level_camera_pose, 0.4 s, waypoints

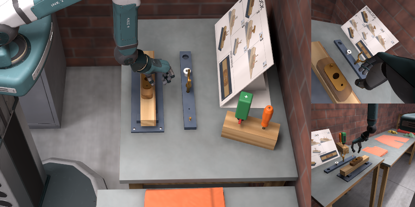R 13 1458 1111, 0 100 0, 96 0 28, 24, tips 15 28 125, 24 67 126, 6 67 125. Camera 1603, 0 82 57, 100 0 0
R503865528500600500596500528024t500500500i500500500m500500500

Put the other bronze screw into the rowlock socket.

R518870509500600500599500513024i501500500
